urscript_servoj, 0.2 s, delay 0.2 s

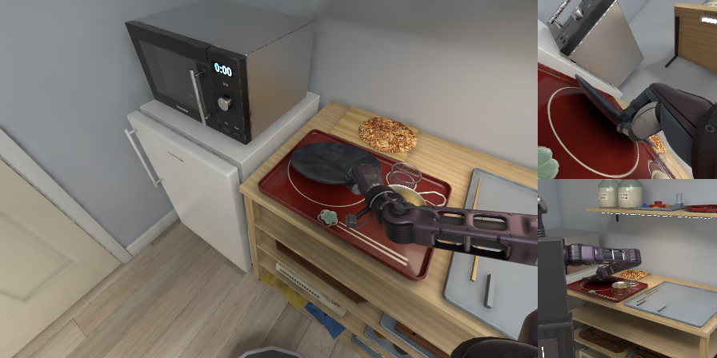R joints 59 77 -96 120 -26 -49 111, 500 -295 904, 59 -2 -81, 81 -3 59, 0, tips 11 26 104, 17 38 104, 4 38 103, -11 37 101, -22 38 91. Torso joints 661. Base. Head -10 48. Camera 127 -17 1380, 65 -11 -75, -17 -98 0
servoj([1.0360, 1.3476, -1.6780, 2.1019, -0.4608, -0.8528, 1.9352])
rq_move(255)
set_thumb([0.011, 0.026, 0.104])
set_index([0.017, 0.038, 0.104])
set_middle([0.004, 0.038, 0.103])
set_ring([-0.011, 0.037, 0.101])
set_little([-0.022, 0.038, 0.091])
set_torso([0.661])
set_base([0.000, 0.000, 0.0000])
set_head([-0.1746, 0.8461])

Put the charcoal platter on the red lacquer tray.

servoj([0.9662, 1.2964, -1.7252, 2.0394, -0.6079, -0.8967, 2.0554])
set_thumb([0.014, 0.063, 0.084])
set_index([0.015, 0.018, 0.092])
set_middle([0.004, 0.037, 0.102])
set_ring([-0.008, 0.031, 0.097])
set_base([0.000, 0.000, -0.0003])
